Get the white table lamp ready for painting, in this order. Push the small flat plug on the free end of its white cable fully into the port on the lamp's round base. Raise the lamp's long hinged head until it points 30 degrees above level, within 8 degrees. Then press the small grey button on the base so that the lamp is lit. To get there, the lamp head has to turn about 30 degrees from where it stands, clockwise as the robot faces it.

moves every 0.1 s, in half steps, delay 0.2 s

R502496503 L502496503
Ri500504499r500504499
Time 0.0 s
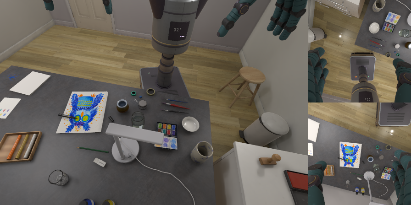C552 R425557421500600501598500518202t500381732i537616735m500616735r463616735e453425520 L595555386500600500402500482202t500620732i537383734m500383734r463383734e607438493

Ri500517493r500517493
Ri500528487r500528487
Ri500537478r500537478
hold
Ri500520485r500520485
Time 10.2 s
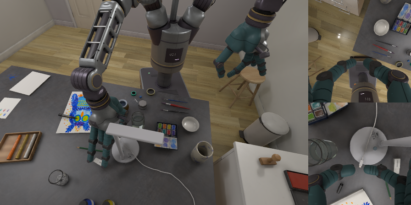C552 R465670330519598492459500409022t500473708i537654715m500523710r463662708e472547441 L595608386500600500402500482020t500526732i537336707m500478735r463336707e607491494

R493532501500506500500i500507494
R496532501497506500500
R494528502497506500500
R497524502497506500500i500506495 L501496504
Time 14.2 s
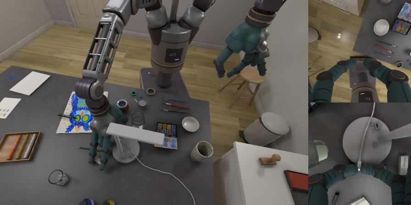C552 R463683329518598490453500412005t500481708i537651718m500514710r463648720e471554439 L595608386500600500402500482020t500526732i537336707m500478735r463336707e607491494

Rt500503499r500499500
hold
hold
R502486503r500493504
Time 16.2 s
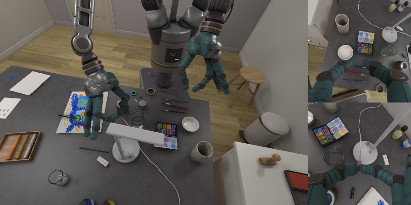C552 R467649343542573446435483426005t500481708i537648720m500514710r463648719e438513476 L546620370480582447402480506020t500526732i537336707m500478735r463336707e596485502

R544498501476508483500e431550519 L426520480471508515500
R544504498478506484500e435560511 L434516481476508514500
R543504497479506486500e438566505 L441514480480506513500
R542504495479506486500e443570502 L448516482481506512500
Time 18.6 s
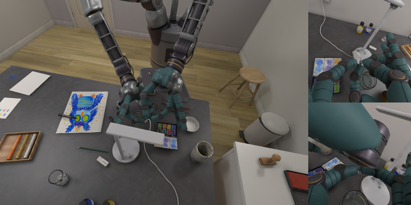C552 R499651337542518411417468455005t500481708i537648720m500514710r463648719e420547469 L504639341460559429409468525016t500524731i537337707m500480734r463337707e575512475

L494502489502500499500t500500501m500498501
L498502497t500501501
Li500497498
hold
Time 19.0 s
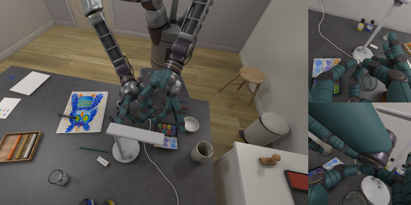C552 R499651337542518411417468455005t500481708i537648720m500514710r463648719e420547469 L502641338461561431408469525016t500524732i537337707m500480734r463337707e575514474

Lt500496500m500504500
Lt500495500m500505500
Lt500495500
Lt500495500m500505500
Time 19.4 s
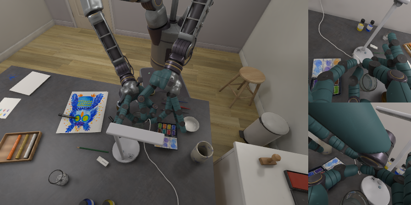C552 R499651337542517411417468455005t500481708i537648720m500514710r463648719e420547469 L502641338461561431408469525011t500522732i537336706m500482735r463336707e575514474

Lt500495500m500505500
Lt500495500m500505500
Lt500495500m500505500
Rt500503499i500505496m500494497r500497502 Lt500498499i500501501m500503499r500500501
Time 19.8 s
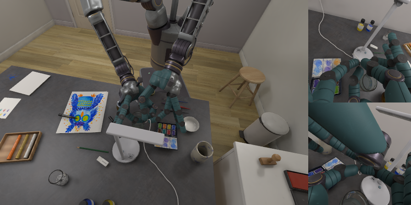C552 R499651337542518411417468455003t500481708i537648720m500513710r463648719e420547469 L503641338461561431408469525002t500517732i537336706m500486735r463336707e575514474

Ri500504497r500495503 Lt500495498i500506505m500507497r500505504
Rt500504498i500503498m500493496r500493504 Li500509508m500508497r500510508
Ri500502499m500492496r500493505 Li500510508r500510509
Rt500505498i500500499r500493505 Lt500495498i500510508r500504503
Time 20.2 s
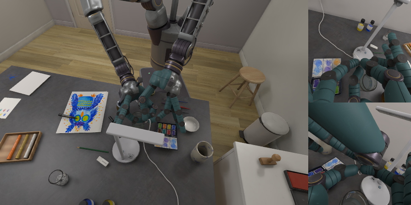C552 R499651337542517411417468455003t500482708i537648720m500513710r463643722e420547469 L503641338461561431408469525000t500516732i537340711m500487735r463344713e575514474

Rt500505497i500498501m500491495r500492504 Lr500499499
Rt500506497i500495503m500490495r500494503 Li500508505r500500499
Ri500489507m500489494r500494503 Li500506504r500498499
Rr500493503 Li500506504m500508497r500497498
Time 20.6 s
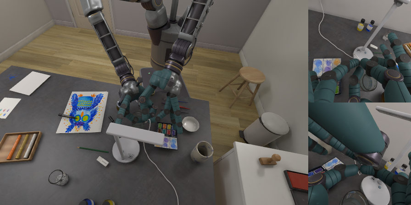C552 R499651337542517411417468455003t500482708i537647720m500513710r463634728e420547469 L503641338461561431408469525000t500516732i537351719m500487735r463353721e575514474

Ri500490506r500492504 Lt500494498i500508505r500496497
Rt500504498i500497502m500493497r500497501
Rt500501499i500503498m500498499r500503499
Rt500499500i500506496m500501500r500506497 Li500505502r500503502
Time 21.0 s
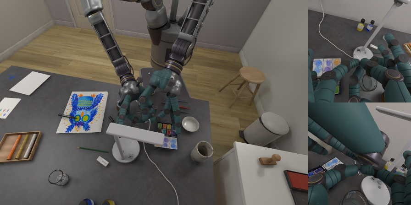C552 R499651337542517411417468455003t500482708i537636728m500513710r463627731e420547469 L503641338461561431408469525000t500516732i537360724m500487735r463352720e575514474

Rt500498500m500502500r500505498 Li500505502m500509497r500505503
Rt500497500m500503500 Li500504502
Rt500496500i500505497m500505500r500507496 Li500503502r500505503
Rt500495500i500513491m500506500r500518489 Lr500506503
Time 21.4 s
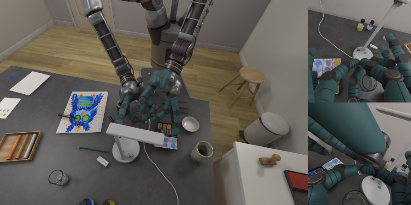C552 R499651337542517411417468455006t500480708i537641724m500515710r463633728e420547469 L502641338461561431408469525000t500516732i537365727m500487735r463356722e575514474

Rt500497500i500517488m500505500r500521486 Lr500506503
Ri500516488r500520486 Lr500506503
Ri500511491r500515489 Lr500506503
R499496508m500501500r500510492 Lr500505503
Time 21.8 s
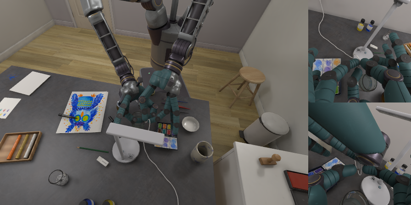C552 R499651337542517411417468455016t500476708i537657713m500520710r463653716e420547469 L502641338461561431408469525000t500516733i537367728m500487735r463363726e575514474

R493498523i500504497r500506495
R482500539
R471502551500500497500i500501499r500505495
R459500558501502492500e462506535 L500496500499502498500
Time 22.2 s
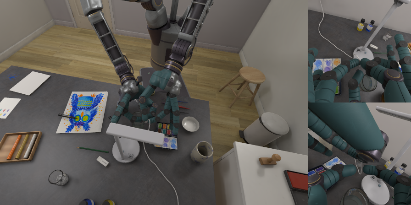C552 R497651341541518411417468455017t500476708i537664707m500521710r463660710e419546471 L502641338461561431408469525000t500516733i537367728m500487735r463367729e575514474

R440496563505504483500i500501499 L499502493498506497500
R427492565507506477500i500504496r500506495 L498510484497512492500
R419492566507504474500 L497520474494520489500i500501500
R417498563506504475500i500504496r500504496e448510564 L496522462492528486500r500501500
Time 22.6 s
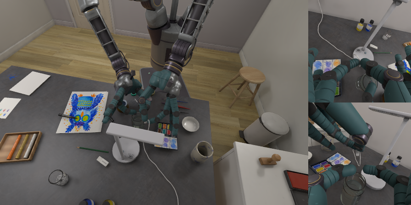C552 R486651353540517410412478457017t500476708i537661709m500521710r463661710e411544480 L502642337460562432408472529000t500516733i537367728m500487735r463368729e576517471

R412510556504504479500i500504496e450520560 L498528458489532486500
R411522552502504483500r500499501e455530550 L497528457489532486500
R413528545502502486500e461534544 L497528457489532489500
R422526540501502489500 L495524455487532490500
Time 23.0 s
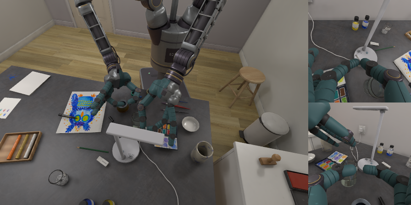C552 R468653365539516409409493460017t500476708i537661710m500521710r463665706e402544493 L500649329454563437414485548000t500516733i537369729m500487735r463369729e589531461

R439520530499502493500 L499526453484532490500
R460512521498502494500 L497526454484532492500
R480506510 L500526454485530494500
L501530459485526497500
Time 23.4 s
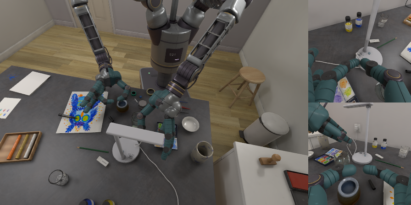C552 R455658371539514409408499461017t500476708i537661710m500521710r463664707e397548499 L497655319447563443426498567000t500516733i537369728m500487735r463369729e605557452

R501494502500500500500 L493534465487518500500
L486540473491508502500
L484538480494502502500
L486530485
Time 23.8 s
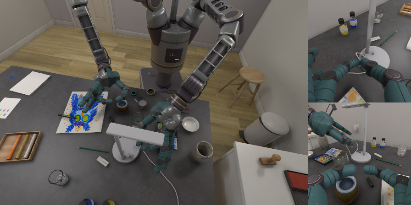C552 R455659372539514409408500461017t500476708i537661710m500521710r463664707e397548500 L496663312441561447436505577000t500516733i537368728m500487735r463369729e605581449

L492516493
R502496503
hold
L502494503
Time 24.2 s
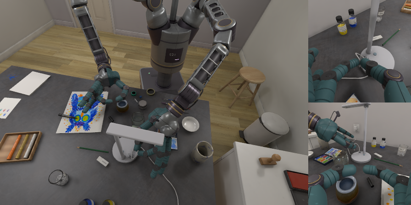C552 R455659372539514409408500461017t500476708i537661710m500521710r463664707e397548500 L494667309441560446436506577000t500516733i537368728m500487735r463369729e602587449

hold
hold
L500492503
hold
R501494502
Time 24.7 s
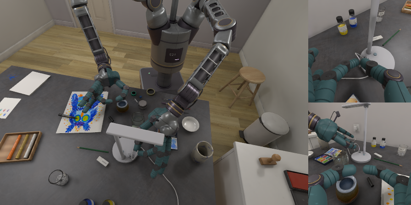C552 R455659372539514409408500461017t500476708i537661710m500521710r463664707e397549500 L494667309441560446436506577000t500516733i537368728m500487735r463369729e602586449

hold
hold
L493494498500494500500e478510497
L483496491500490500500e460500501
L473496488500486500500e441494496
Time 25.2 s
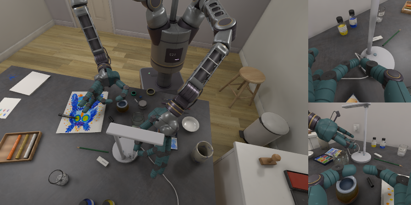C552 R455659372539514409408500461017t500476708i537661710m500521710r463664707e397548500 L494667309442560445435506576000t500516733i537368728m500487735r463369729e601586449

L473494488499486498500
L472492494499488498500
L473492501
L477496506
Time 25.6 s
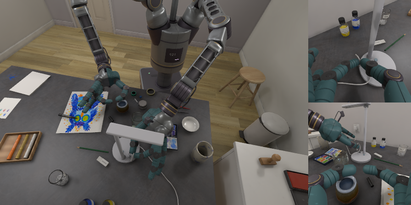C552 R455659372539514409408500461017t500476708i537661710m500521710r463664707e397548499 L488667306446560441429506570000t500516733i537368728m500487735r463369729e592583449

L482498506
R501496502 L492498506
L497494505
hold
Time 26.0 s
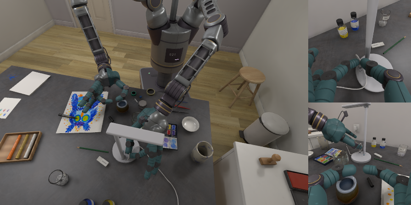C552 R455659372539514409408500461017t500476708i537661710m500521710r463664707e397548499 L484667307447560440428506569000t500516733i537368728m500487735r463369729e588582449

hold
L499494508
L496496511
L493494513
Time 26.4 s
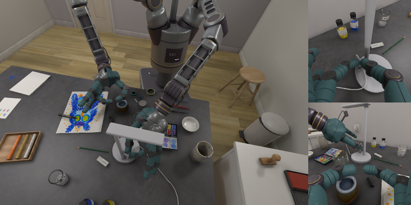C552 R454659372539514409408500461017t500476708i537661710m500521710r463664707e397548499 L484667307447560440428506569000t500516733i537368728m500487735r463369729e588582449

L494496512
L497494510
L501494504
L504494499
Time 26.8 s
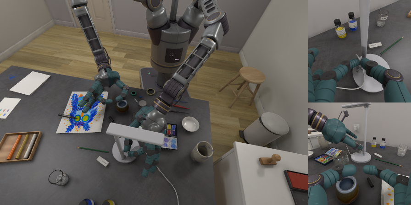C552 R455659372539514409408500461017t500476708i537661710m500521710r463664707e397548499 L482667309447560440428506569000t500516733i537368728m500487735r463369729e588579449

L506494495
L508496494
L508494497
hold
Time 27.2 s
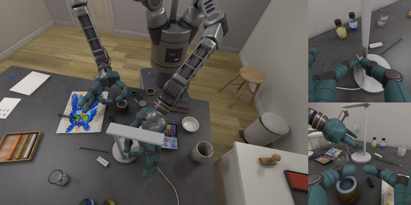C552 R455659372539514409408500461017t500476708i537661710m500521710r463664707e397548499 L483667307447560440428506569000t500516733i537368728m500487735r463369729e587581449

hold
hold
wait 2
L500496503500504500500
L501496502500508500500
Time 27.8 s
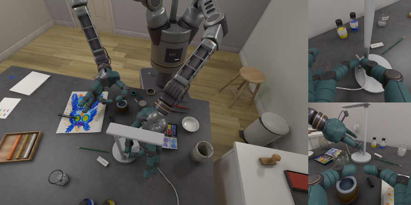C552 R455659372539514409408500461017t500476708i537661710m500521710r463664707e397548499 L483667307447560440428506569000t500516733i537368728m500487735r463369729e588582449

L504500502500510500500
L504498502
L502500503
L501500504
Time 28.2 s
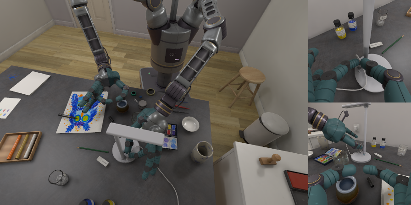C552 R455659372539514409408500461017t500476708i537661710m500521710r463664707e397548499 L483667307445561443432506573000t500516733i537368728m500487735r463369729e588587449

L501502504
L502496503
hold
hold
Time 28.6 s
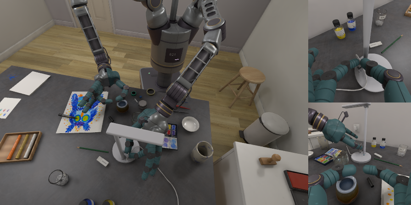C552 R455659372539514409408500461017t500476708i537661710m500521710r463664707e397548499 L483668307444560443432506573000t500516732i537368728m500487735r463369729e588587449

hold
hold
hold
hold
L501494504
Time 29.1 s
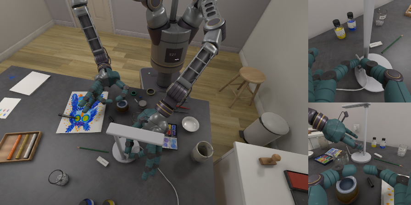C552 R455659372539514409408500461017t500476708i537661710m500521710r463664707e397548499 L483668307444560443432506573000t500516733i537368728m500487735r463369729e588587449

L502492503
hold
hold
L502496506
hold
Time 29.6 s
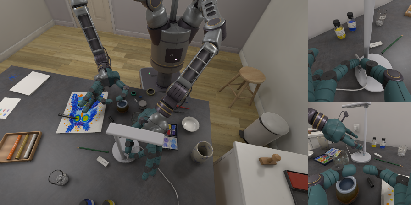C552 R455659372539514409408500461017t500476708i537661710m500521710r463664707e397548499 L484667307444560443432506573000t500516733i537368728m500487735r463369729e588587449

L502498503
L500500503
hold
hold
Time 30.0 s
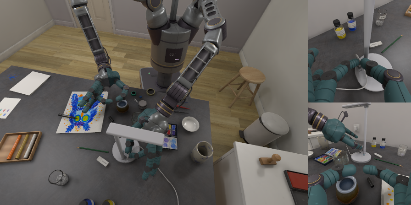C552 R455659372539514409408500461017t500476708i537661710m500521710r463664707e397548499 L484668307444560443432506573000t500516733i537368728m500487735r463369729e589587449

hold
L502496503
L502494503
L504492505
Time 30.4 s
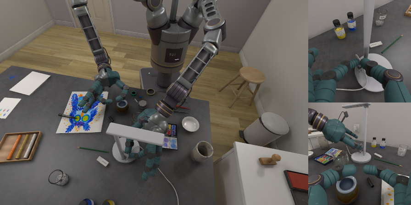C552 R455659372539514409408500461017t500476708i537661710m500521710r463664707e397548499 L483668307444560443432506573000t500516733i537368728m500487735r463369729e589587449

hold
L502492503
hold
hold
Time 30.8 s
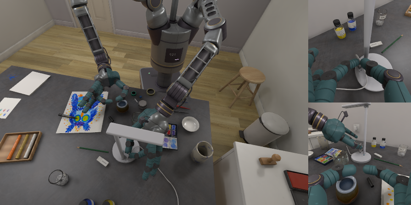C552 R455659372539514409408500461017t500476708i537661710m500521710r463664707e397548499 L484667307444560443432506573000t500516733i537368728m500488735r463369729e589587449

L501494504
hold
hold
hold
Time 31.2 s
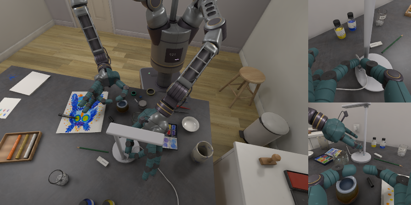C552 R455659372539514409408500461017t500476708i537661710m500521710r463664707e397548499 L484667307444560443432506573000t500516733i537368728m500488735r463369729e589587449

L502494506
hold
hold
hold
hold
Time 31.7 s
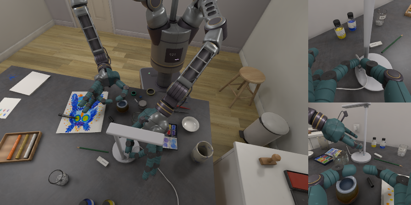C552 R455659372539514409408500461017t500476708i537661710m500521710r463664707e397548499 L484667307444560443432506573000t500516733i537368728m500488735r463369729e589586449

L500494503
L500496503
hold
L501498504
L502500503
L502502503
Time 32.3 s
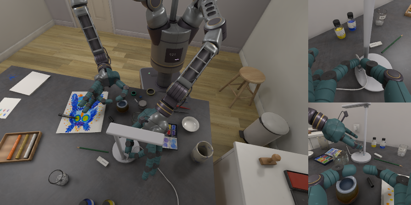C552 R455659372539514409408500461017t500476708i537661710m500521710r463664707e397548499 L484667307444560443432506573000t500516733i537368728m500488735r463369729e589587449

hold
L501496504
hold
hold
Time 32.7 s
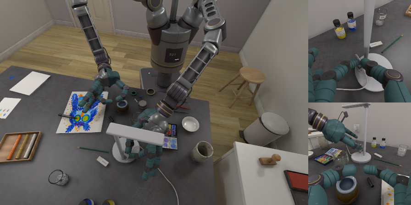C552 R455659372539514409408500461017t500476708i537661710m500521710r463664707e397548499 L484668307444560443432506573000t500516733i537368728m500488735r463369729e589587449

hold
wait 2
Rt500501500i500503497m500500501r500498501
Rt500516507i500484513m500496508r500477518
Rt500543513i500438535m500502526r500429539
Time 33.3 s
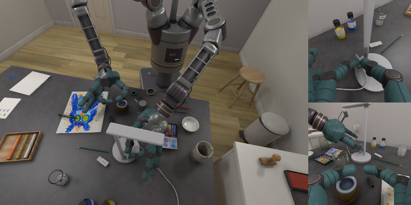C552 R455659372539514409408500461017t500476708i537661710m500521711r463663707e397548499 L484668307444560443432506573000t500516733i537368728m500488735r463369729e589587449

Rt500568507i500393540m500494533r500383541
Rt500574492i500384527m500493527r500374525
Ri500415507m500488512
Rt500540478i500458498m500479501
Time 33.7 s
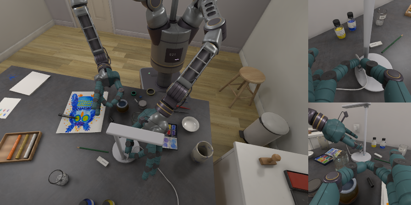C552 R455659372539514409408500461000t500521730i537563752m500538748r463560752e397549499 L484668307444560443432506573000t500516733i537368728m500488735r463369729e589587449

Rt500528480i500483497
Rt500512490i500488493m500464492r500490493
Rt500495497i500487474m500456472r500490474
Rt500481499i500493444m500463442r500497444
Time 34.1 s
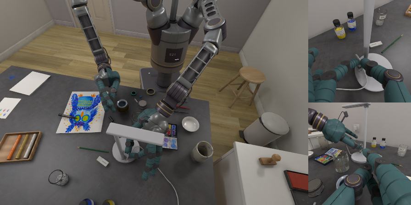C552 R455659372539514409408500461000t500530731i537518749m500549752r463514748e397548499 L484668307444560443432506573000t500516733i537368728m500488735r463369729e589587449

Rt500469501i500503433m500477427r500506434
Rt500472505i500513455m500477437r500515456
Rt500475508m500475449r500512482
Rt500487503i500508496m500496484r500508496
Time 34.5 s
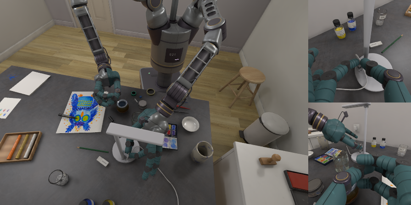C552 R455659372539514409408500461000t500509728i537509681m500526691r463510681e397548499 L484668307444560443432506573000t500516733i537368728m500488735r463369729e589587449

Ri500504495m500499496r500504495
R502496499t500495503m500499498r500502495
R502496486505496503500m500498499
R502496468512490506500m500498499
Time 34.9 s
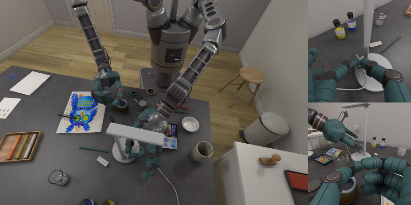C552 R455659371539514409408500461000t500498730i537517674m500521675r463517674e397549499 L484668307444560443432506573000t500516733i537368728m500488735r463369729e589587449

R506496447520484510500t500501501m500498499
R505498432525482513500 L502496503
R508496423528482519500t500501501
R505496419529482521500t500501500
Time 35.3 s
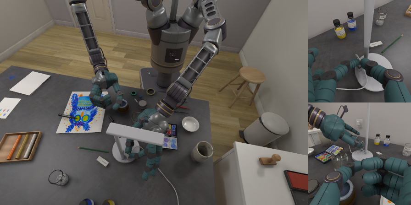C552 R456660362547526415412501452000t500498731i537517674m500519674r463518673e403542494 L484668307444560443432506573000t500516733i537368728m500488735r463369729e589587449

R505496419529482521500t500501500m500499500
R503496419527482522500t500502500m500499499
R507496421526484523500e578488421
R508496420524484524500t500501500e575504421
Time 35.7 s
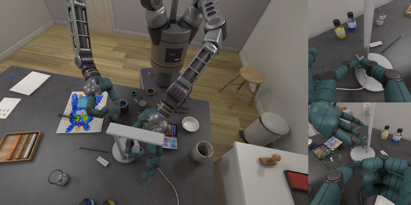C552 R457661346554547430421501439000t500499732i537517674m500519674r463518673e416536480 L484668307444560443432506573000t500516733i537368728m500488735r463369729e589586449

R508498420523484526500e575520421
R510498419523484526500e585532413 L498496504
R513508429520488522500
R516518442515490519500
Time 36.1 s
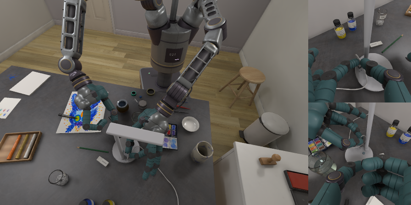C552 R458662330555565448430501428000t500500732i537518674m500518673r463518673e431539464 L484668307444560443432506573000t500516733i537368728m500488735r463369729e589586449

R516534462508494514500 L501496504
R517544476
R516546488498502504500
R515542493
